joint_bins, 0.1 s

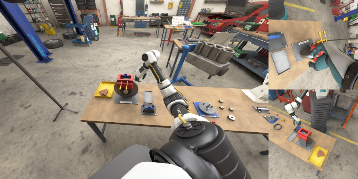R joints 35 42 92 61 -105 -80, 507 -442 281, 29 -32 -90, 16 94 -29, 22, tips 15 28 124, 23 65 125, 6 65 125, -10 40 66, -21 39 60. Torso joints 403. Base. Head -35 44. Camera 63 -53 748, 57 -41 -71, -58 -81 0

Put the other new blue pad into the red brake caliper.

121 133 125 144 127 108 59 128 128 128 128 128 128 128 128 128 128 128 128 128 128 128 128 128 128 128 128 128
